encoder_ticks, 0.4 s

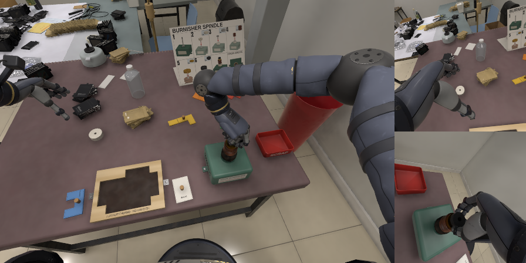R joints 92 12 -113 82 102 -104 -169, 475 -108 200, 0 0 -100, -54 -84 0, 29, tips 15 24 124, 24 68 125, 6 67 125, -10 42 56, -22 41 51. L joints 87 90 -93 111 71 -44 63, 520 421 308, 18 -38 -91, -90 -43 0, 96, tips 15 12 123, 21 -106 124, 4 -106 125, -13 -107 122, -28 -104 102. Torso joints 794. Base. Head 2 53. Camera 123 3 711, 60 2 -80, 3 -100 0
3089,2181,763,2979,3210,861,122,29,15,24,124,24,68,125,6,67,125,-10,42,56,-22,41,51,3041,3073,993,3313,2855,1548,2767,96,15,12,123,21,-106,124,4,-106,125,-13,-107,122,-28,-104,102,794,0,0,2048,2065,2655

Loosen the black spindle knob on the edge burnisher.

3071,2195,783,2915,3298,868,261,39,15,17,124,24,74,125,6,73,125,-11,42,57,-21,41,51,3040,3072,992,3313,2853,1549,2769,96,15,12,123,21,-106,124,4,-106,125,-13,-107,122,-28,-104,102,795,0,0,2048,2065,2653
